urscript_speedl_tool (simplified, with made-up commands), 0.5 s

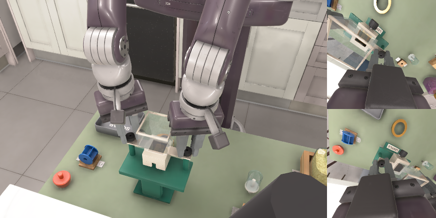R -81 505 454, 10 99 -3, 95 -8 31, 20. L 45 505 411, -10 99 3, 98 10 15, 20. Base. Camera 647, -1 69 73, 100 1 0

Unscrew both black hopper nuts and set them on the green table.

right: speedl(in_tool([0.000, -0.002, 0.000, -0.01, 0.00, -1.98]), a=5)
right: rq_move(228)
left: speedl(in_tool([0.001, 0.000, 0.000, -0.01, -0.01, -1.97]), a=5)
left: rq_move(227)
set_base([0.000, 0.000, 0.000])
